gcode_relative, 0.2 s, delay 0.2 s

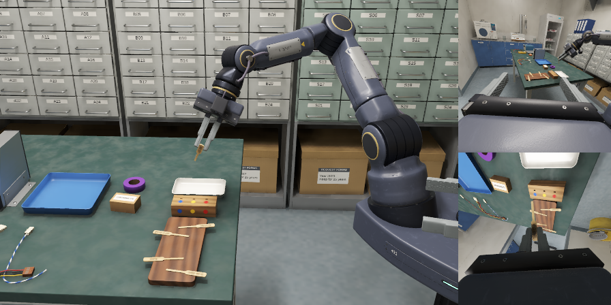R 438 -460 185, 61 14 -78, -65 65 -39, 11. L 387 80 270, 48 -87 -7, -88 -48 1, 110. Camera 995 359 653, -55 -71 -44, -79 62 -1

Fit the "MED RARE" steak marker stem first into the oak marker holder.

T1 G91 G1 X-4.7 Y-0.9 Z-9.6 A7.5 B-1.5 C2.2 S0.0
T2 G91 G1 X-0.1 Y-0.3 Z0.1
